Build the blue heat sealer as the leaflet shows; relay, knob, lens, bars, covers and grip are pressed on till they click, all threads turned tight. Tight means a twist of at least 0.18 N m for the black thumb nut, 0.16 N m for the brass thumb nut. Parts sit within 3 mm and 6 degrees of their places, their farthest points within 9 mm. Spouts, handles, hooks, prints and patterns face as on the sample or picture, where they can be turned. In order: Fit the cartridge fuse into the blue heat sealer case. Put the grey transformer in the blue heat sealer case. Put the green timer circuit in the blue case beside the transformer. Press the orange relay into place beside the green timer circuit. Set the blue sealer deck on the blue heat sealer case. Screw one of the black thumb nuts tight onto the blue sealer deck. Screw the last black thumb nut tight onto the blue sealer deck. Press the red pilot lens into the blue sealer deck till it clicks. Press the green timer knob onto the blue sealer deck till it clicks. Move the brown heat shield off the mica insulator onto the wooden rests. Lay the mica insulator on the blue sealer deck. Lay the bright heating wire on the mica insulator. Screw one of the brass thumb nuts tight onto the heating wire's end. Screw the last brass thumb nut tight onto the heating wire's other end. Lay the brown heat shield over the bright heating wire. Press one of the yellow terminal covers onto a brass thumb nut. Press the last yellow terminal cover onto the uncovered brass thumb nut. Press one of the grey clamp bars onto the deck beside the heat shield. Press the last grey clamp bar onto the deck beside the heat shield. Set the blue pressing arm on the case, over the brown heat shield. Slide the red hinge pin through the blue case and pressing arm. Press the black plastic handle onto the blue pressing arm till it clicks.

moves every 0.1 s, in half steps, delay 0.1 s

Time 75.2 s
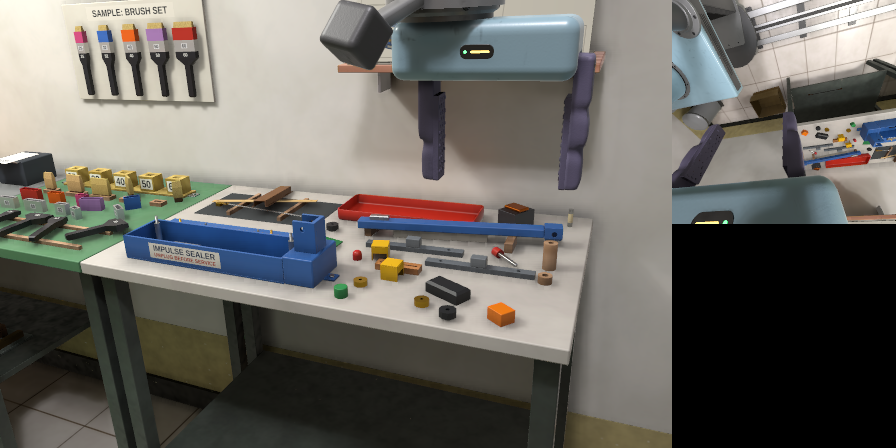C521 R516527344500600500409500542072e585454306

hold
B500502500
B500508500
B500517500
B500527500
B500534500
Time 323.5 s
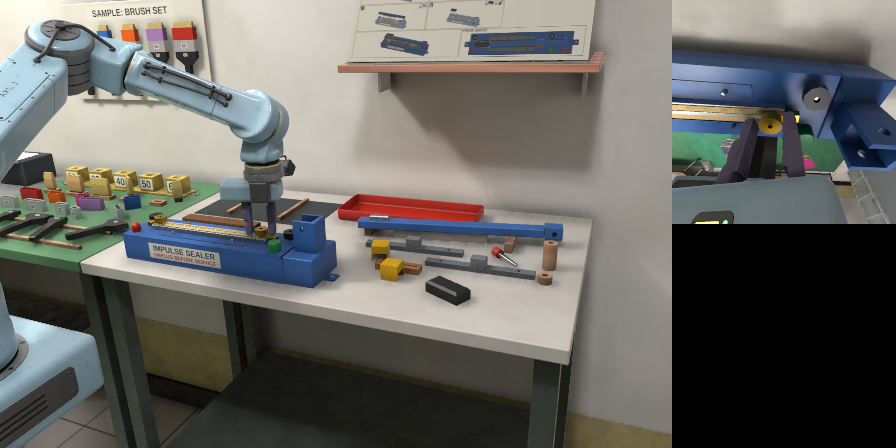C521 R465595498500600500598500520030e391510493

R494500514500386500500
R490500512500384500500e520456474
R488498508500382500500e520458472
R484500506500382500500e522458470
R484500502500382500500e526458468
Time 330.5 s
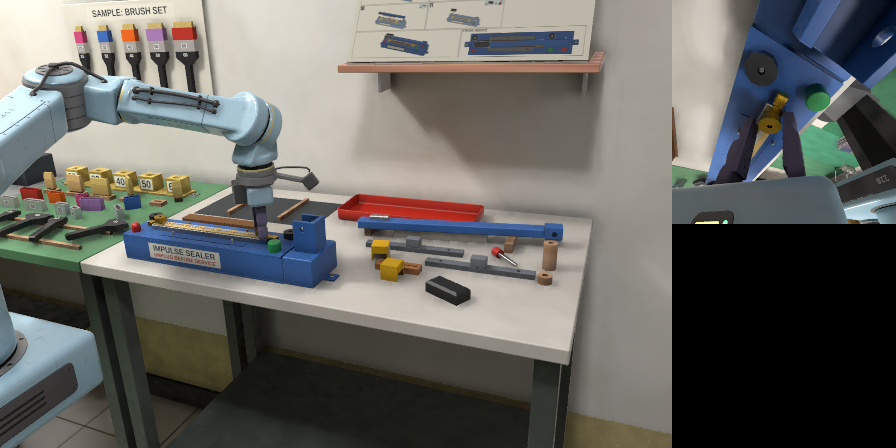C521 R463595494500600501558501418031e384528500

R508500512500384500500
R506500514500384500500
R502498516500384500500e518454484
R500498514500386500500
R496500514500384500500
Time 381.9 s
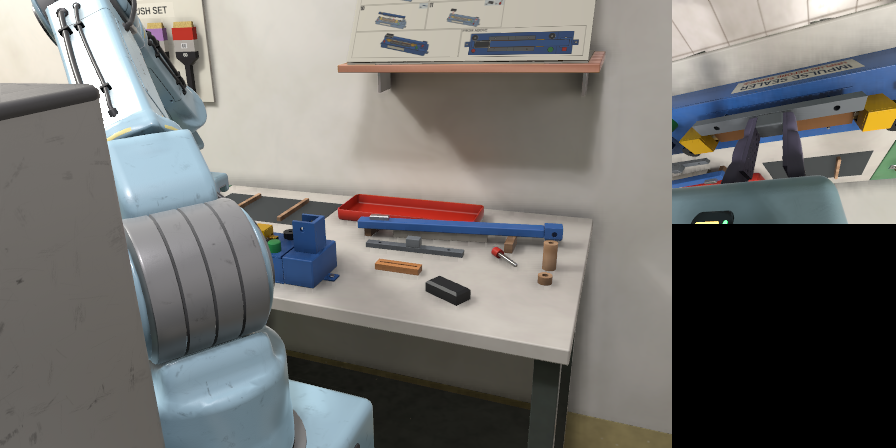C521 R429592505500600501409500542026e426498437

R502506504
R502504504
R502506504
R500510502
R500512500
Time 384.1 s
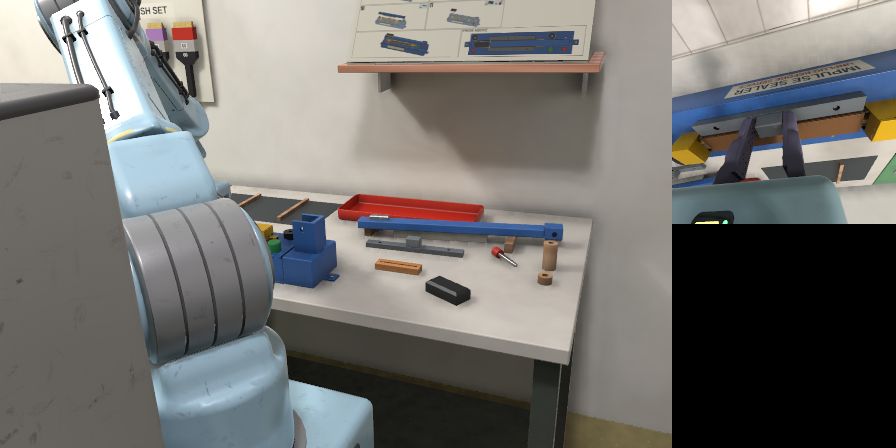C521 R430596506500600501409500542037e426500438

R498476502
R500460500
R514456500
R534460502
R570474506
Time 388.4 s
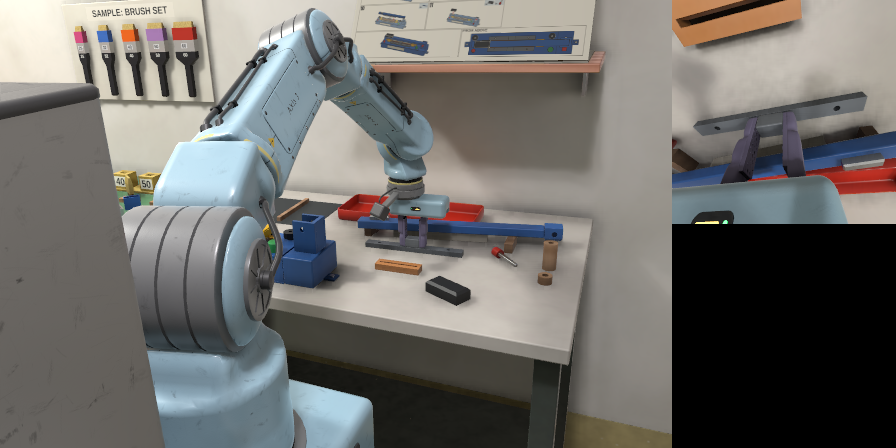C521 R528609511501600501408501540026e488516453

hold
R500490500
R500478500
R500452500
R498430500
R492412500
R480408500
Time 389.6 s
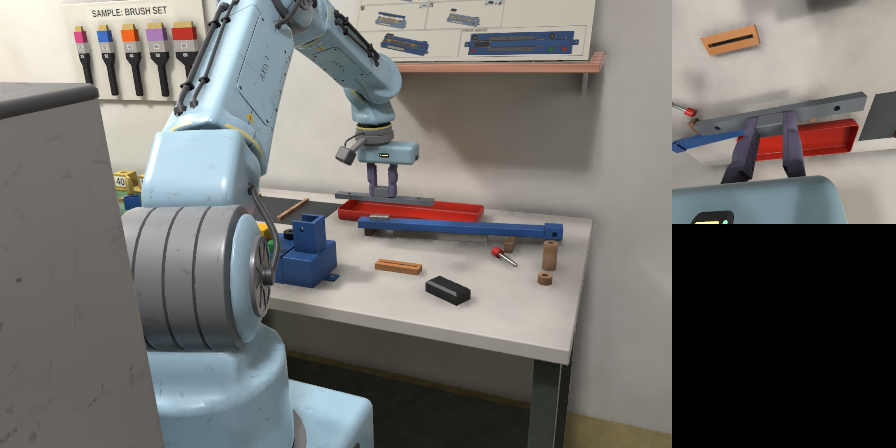C521 R508584512501600501408501540026e471497446

R368500511e416494495
R370500509
R374500507498502500500
R378500507
R376500509
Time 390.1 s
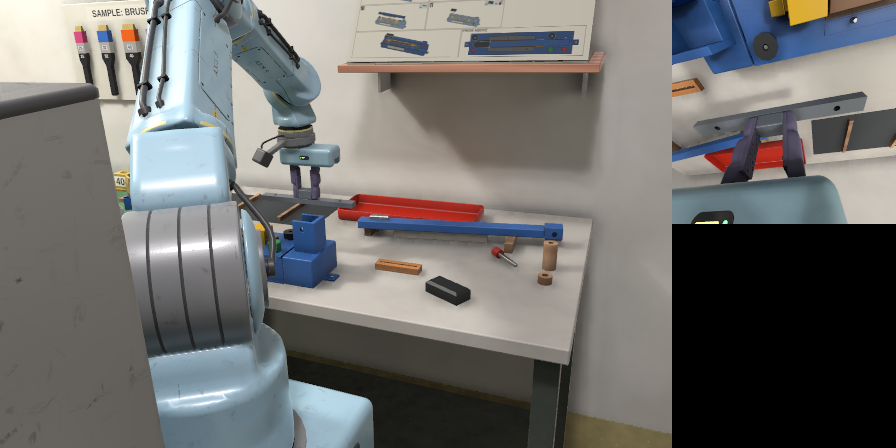C521 R469584515501600500409500541026e450497445

R376500509
R378504509500502500500
R390516507
R412528507
R446532504
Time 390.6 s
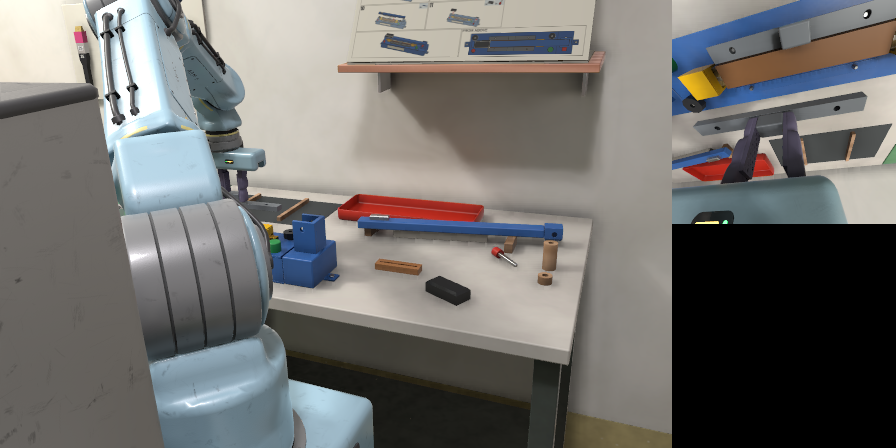C521 R440586517501600500409501542026e434503444

R476532502
R496518500
R500506500
hold
R500500500
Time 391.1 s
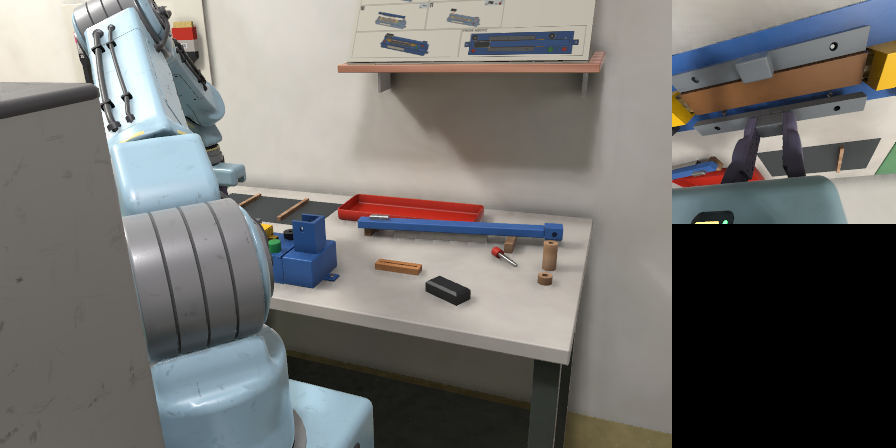C521 R435591518501600501409500542026e433505444

R500502500
R500506500
R500510500
R500508498
R498504496502500500500
R498504496
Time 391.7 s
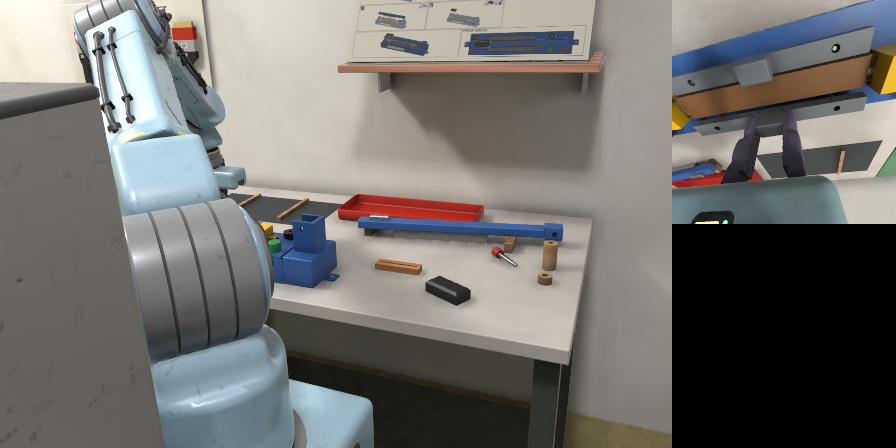C521 R435593518501600501409500542026e432506444

R498506498
R500510498
R500512500
R500512500
hold
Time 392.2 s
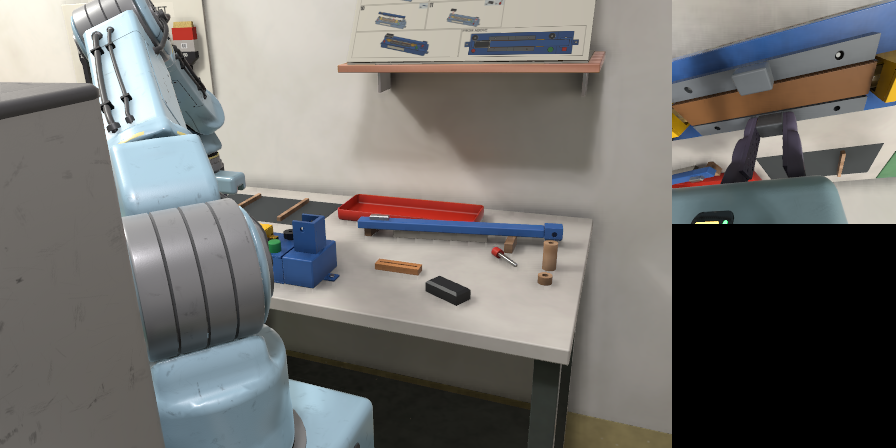C521 R435596517501600501409500542026e432507445

hold
R500502500500500500510
R500502500500500500506
hold
hold
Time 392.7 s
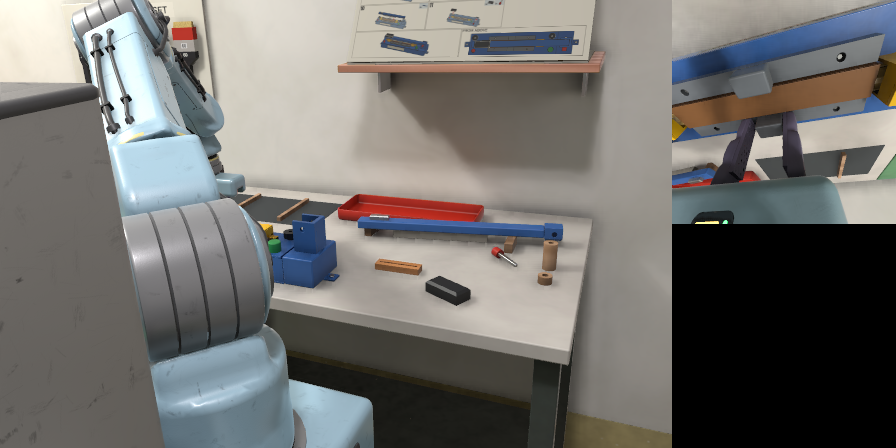C521 R435596517501600501409500542032e432507445

hold
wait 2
R500496502500500500506
R498490502
R498476500
R498462500e494484488
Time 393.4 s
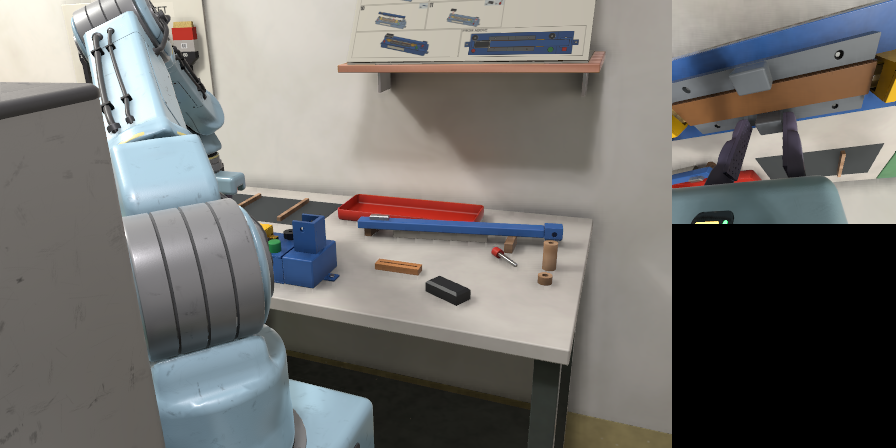C521 R435594517501600501409500542038e432506444

R504450494500498498500
R514446488502492496500
R544448476502476492500
R572458464500458486500
R598468457494442482500
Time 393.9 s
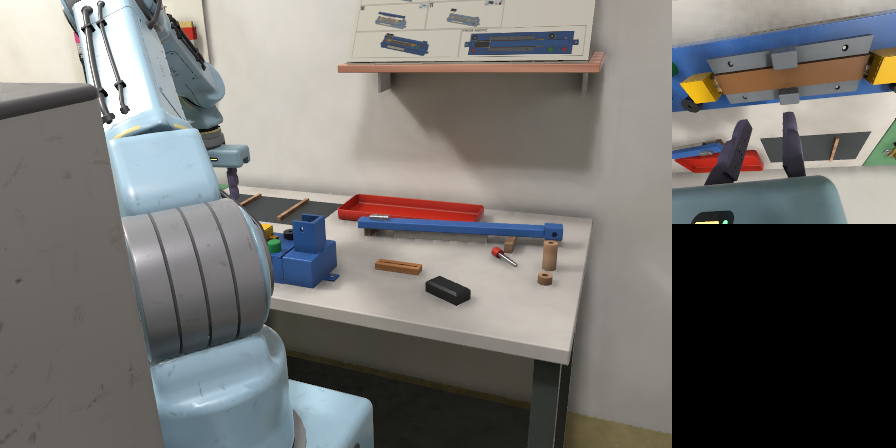C521 R443580512507600503404506526038e434494438

R610474455488434480500
R614486453488432484500
R608496449490434492500
R612504445490434496500
R610508445492438500500
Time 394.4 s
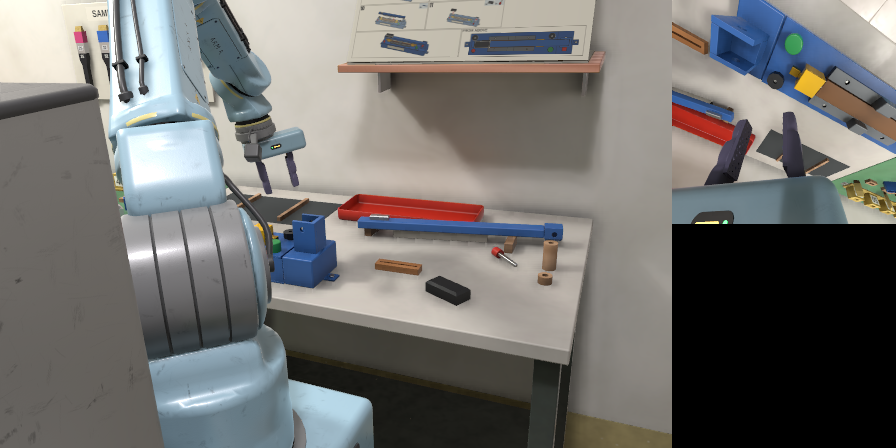C521 R474577498517599502409516463038e451481432

R612512449492444504500e584472483
R622514453494450506500e592482487
R624516463496458508500
R620514469498464512500
R612512481500460514500
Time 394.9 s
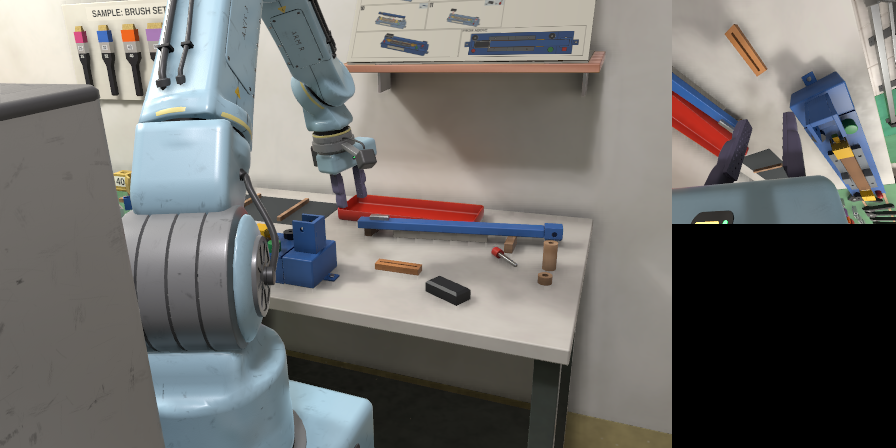C521 R505581486510599503433509426038e478477428

R610508493502452516500
R606506505504442516500
R608506515506434514500
R608518527502440506500
R604532539492452494500
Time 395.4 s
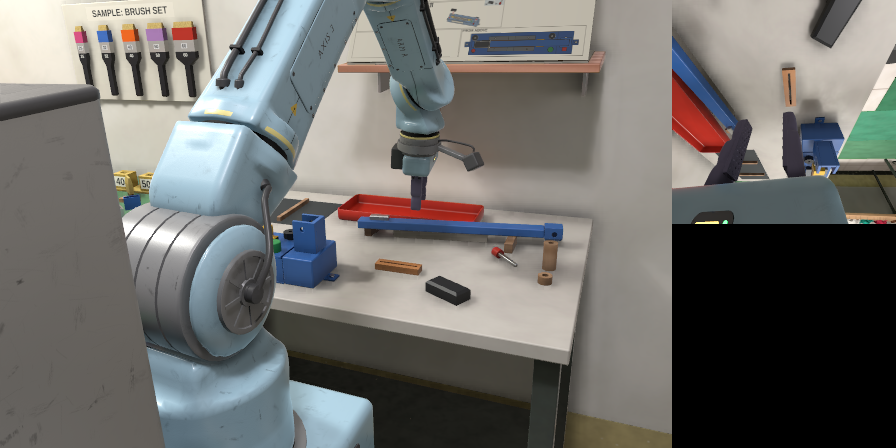C521 R535584488495600506480505402038e509486426

R592542549486468484500
R584546553484484480500
R562538560486498482500
R533520576496516494500
R505502582508530504500
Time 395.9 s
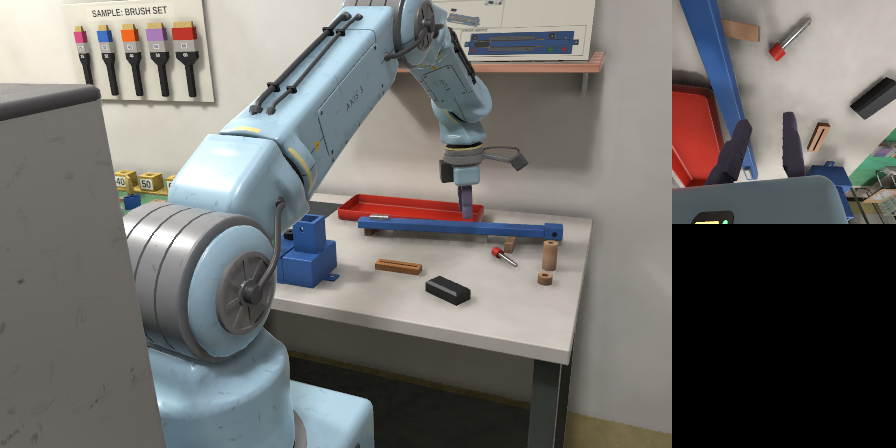C521 R555593504506600495490495401038e515513441

R492494568512532508500
R488492548510526508500
R492496524
hold
hold
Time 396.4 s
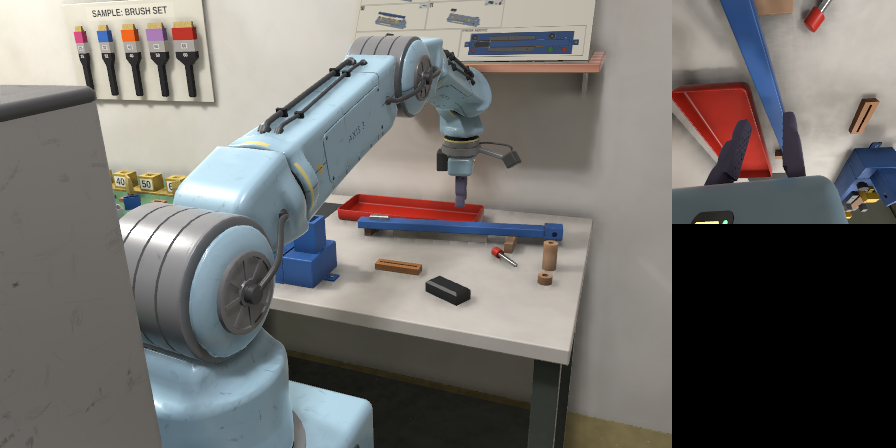C521 R553592515501600501473501404038e515523445

R500512506
R500526508
R500544504
R500548502
R502548502
R500544502
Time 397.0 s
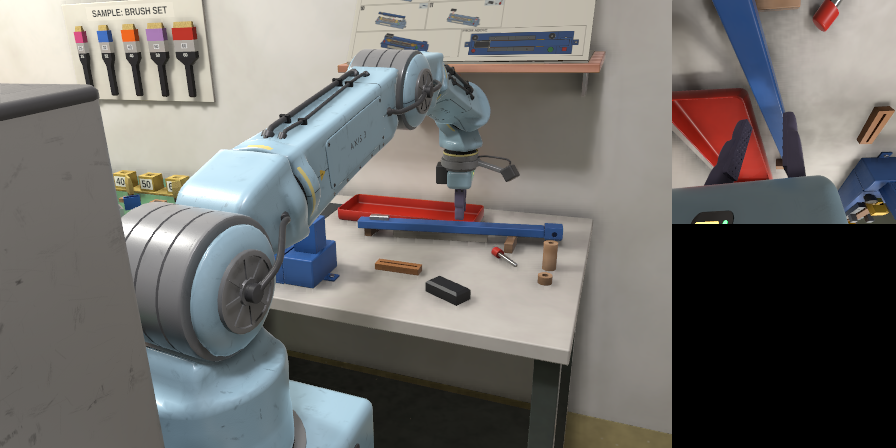C521 R553602516501600501473501404038e516530447

R500528502
R500516504
hold
R500512500
hold
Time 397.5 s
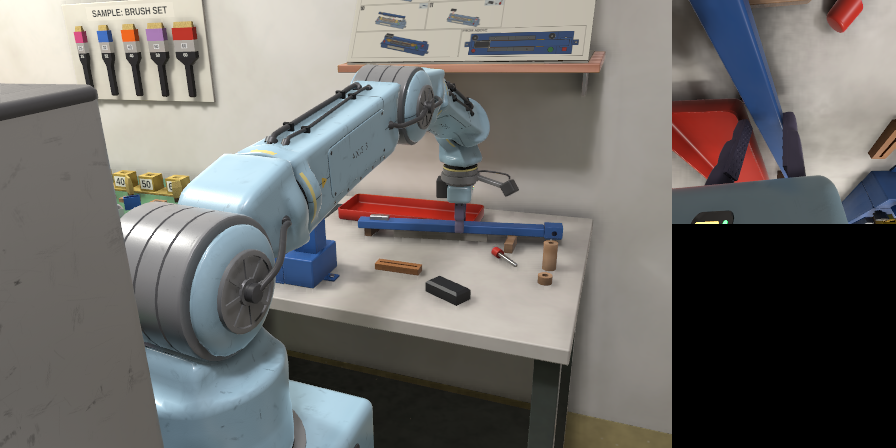C521 R554606517501600502473503404037e516532447

hold
R498502498
R498492498
R498476498
R500464498
R500464498
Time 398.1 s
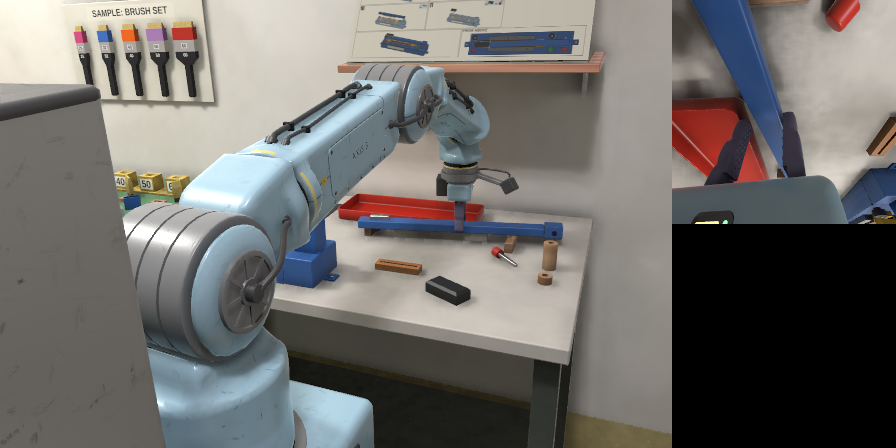C521 R554603517501600501473501404038e515530447

R500478500
R500488500
hold
hold
hold
